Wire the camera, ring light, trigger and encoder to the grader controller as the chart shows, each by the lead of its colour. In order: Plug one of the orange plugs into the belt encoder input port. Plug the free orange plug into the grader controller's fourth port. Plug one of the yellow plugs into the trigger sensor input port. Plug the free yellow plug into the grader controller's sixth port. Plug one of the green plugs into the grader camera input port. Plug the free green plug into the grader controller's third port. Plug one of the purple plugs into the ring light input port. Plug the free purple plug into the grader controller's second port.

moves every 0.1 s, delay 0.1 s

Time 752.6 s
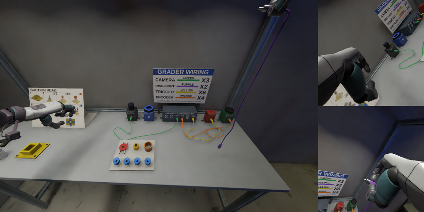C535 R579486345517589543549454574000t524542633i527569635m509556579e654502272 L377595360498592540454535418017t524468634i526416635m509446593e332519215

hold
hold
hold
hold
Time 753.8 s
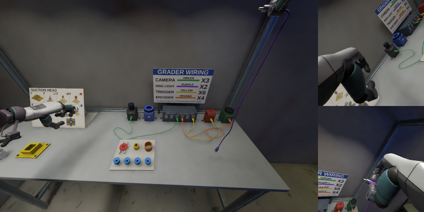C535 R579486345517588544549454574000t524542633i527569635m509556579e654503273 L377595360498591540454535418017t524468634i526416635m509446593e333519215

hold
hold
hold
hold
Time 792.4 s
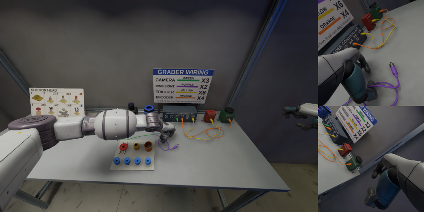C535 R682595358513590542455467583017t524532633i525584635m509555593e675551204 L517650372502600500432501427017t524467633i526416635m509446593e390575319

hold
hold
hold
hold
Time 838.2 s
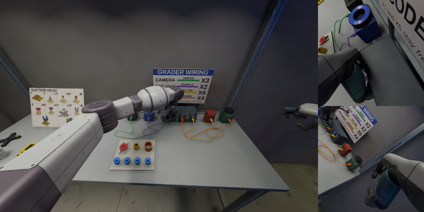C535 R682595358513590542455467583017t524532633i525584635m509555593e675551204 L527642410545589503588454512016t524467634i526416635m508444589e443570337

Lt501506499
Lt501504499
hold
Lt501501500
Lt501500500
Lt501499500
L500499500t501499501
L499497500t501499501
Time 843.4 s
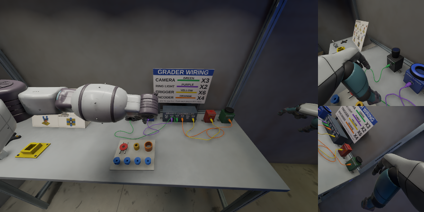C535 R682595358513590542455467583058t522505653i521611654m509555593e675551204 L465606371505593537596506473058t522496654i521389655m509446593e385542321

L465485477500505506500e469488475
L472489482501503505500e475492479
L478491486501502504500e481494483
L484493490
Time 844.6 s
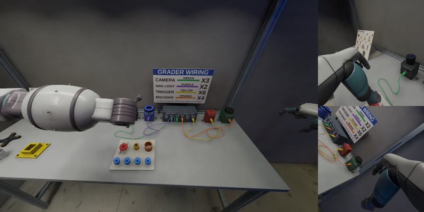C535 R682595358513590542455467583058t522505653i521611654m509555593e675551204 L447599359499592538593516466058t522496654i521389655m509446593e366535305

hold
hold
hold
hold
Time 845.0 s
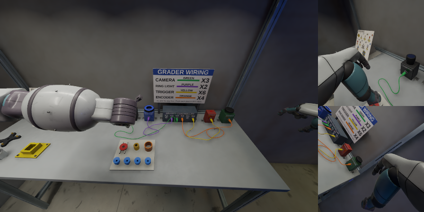C535 R682595358513590542455467583058t522505653i521611654m509555593e675551204 L447599359499592538593516466058t522496654i521389655m509446593e366535305

done
